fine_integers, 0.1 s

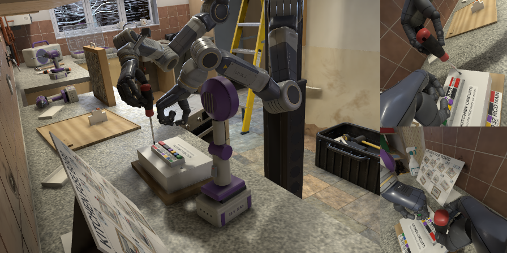R 567 129 1139, -32 47 -82, 82 57 1, 25, tips 15 28 124, 20 68 125, 4 68 125, -13 63 122, -28 65 109. L 532 233 1066, 0 0 -100, -75 66 0, 0, tips 18 -37 106, 19 -57 108, 6 -43 74, -10 -40 66, -21 -39 59. Base. Camera 868 1016 1402, -41 -83 -37, -87 48 -10
56729,12938,113917,-11901,-22909,-3779,2508,1460,2802,12404,2047,6841,12502,419,6780,12475,-1274,6287,12181,-2778,6542,10905,53241,23256,106559,12979,-28594,-39,0,1760,-3746,10615,1886,-5684,10804,607,-4344,7406,-979,-4025,6602,-2149,-3886,5949,0,0,0

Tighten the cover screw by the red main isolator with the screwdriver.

56735,12956,113480,-12115,-22815,-3795,1050,1477,5487,11417,2040,5096,11983,454,5768,12119,-1275,6283,12183,-2767,6609,10902,53272,23260,106548,12978,-28590,-62,0,1764,-3747,10616,1891,-5655,10772,626,-4355,7394,-981,-4031,6555,-2120,-3914,5891,8,-15,0
